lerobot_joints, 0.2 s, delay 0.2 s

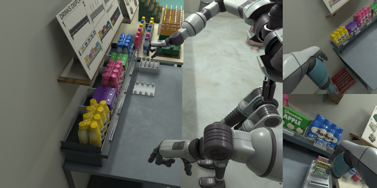R joints 79 74 -99 111 0 -43 102, 666 -435 141, 33 0 -94, 92 -20 33, 5, tips 22 40 153, 24 77 155, 9 54 93. L joints 115 106 -102 110 91 -53 -7, 487 648 357, 0 1 -100, -99 17 0, 85, tips 21 14 152, 22 -130 152, 9 -54 93. Torso joints 536. Base. Camera 562 1095 1089, 8 -74 -67, -99 -15 5
{"right_j1.pos": 78.9, "right_j2.pos": 74.5, "right_j3.pos": -99.4, "right_j4.pos": 110.7, "right_j5.pos": 0.1, "right_j6.pos": -43.2, "right_j7.pos": 101.7, "right_grip.pos": 4, "right_thumb_x.pos": 21.6, "right_thumb_y.pos": 39.9, "right_thumb_z.pos": 153.3, "right_index_x.pos": 23.7, "right_index_y.pos": 76.7, "right_index_z.pos": 155.0, "right_middle_x.pos": 8.8, "right_middle_y.pos": 54.2, "right_middle_z.pos": 93.0, "left_j1.pos": 115.4, "left_j2.pos": 106.3, "left_j3.pos": -101.8, "left_j4.pos": 109.8, "left_j5.pos": 90.6, "left_j6.pos": -53.4, "left_j7.pos": -7.5, "left_grip.pos": 72, "left_thumb_x.pos": 21.1, "left_thumb_y.pos": 13.8, "left_thumb_z.pos": 151.8, "left_index_x.pos": 21.6, "left_index_y.pos": -129.5, "left_index_z.pos": 152.4, "left_middle_x.pos": 8.5, "left_middle_y.pos": -54.4, "left_middle_z.pos": 92.7, "t1.pos": 535.6, "forward.pos": 0.0, "left.pos": 0.0, "turn_left.pos": 0.0}

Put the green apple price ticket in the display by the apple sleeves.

{"right_j1.pos": 78.0, "right_j2.pos": 72.9, "right_j3.pos": -101.2, "right_j4.pos": 108.6, "right_j5.pos": -3.7, "right_j6.pos": -42.3, "right_j7.pos": 105.3, "right_grip.pos": 4, "right_thumb_x.pos": 21.7, "right_thumb_y.pos": 39.8, "right_thumb_z.pos": 153.3, "right_index_x.pos": 23.7, "right_index_y.pos": 76.8, "right_index_z.pos": 155.0, "right_middle_x.pos": 8.8, "right_middle_y.pos": 54.2, "right_middle_z.pos": 93.1, "left_j1.pos": 115.4, "left_j2.pos": 106.3, "left_j3.pos": -101.8, "left_j4.pos": 109.8, "left_j5.pos": 90.6, "left_j6.pos": -53.5, "left_j7.pos": -7.5, "left_grip.pos": 72, "left_thumb_x.pos": 21.7, "left_thumb_y.pos": 13.9, "left_thumb_z.pos": 151.5, "left_index_x.pos": 21.6, "left_index_y.pos": -129.5, "left_index_z.pos": 152.3, "left_middle_x.pos": 8.5, "left_middle_y.pos": -54.6, "left_middle_z.pos": 92.0, "t1.pos": 535.3, "forward.pos": 0.2, "left.pos": 0.1, "turn_left.pos": 0.0}
